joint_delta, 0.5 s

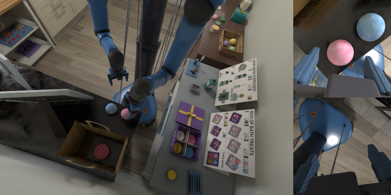R joints -43 -23 135 0 -112 0, 227 -79 233, 0 0 -100, 68 -73 0, 94. L joints -19 0 127 9 -112 -25, 422 60 311, 20 -23 -95, -76 -65 0, 84. Torso joints 817. Base. Camera 651 167 1003, -44 -4 -90, -33 94 12

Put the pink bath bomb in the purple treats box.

L502492492500516497500 B500500500
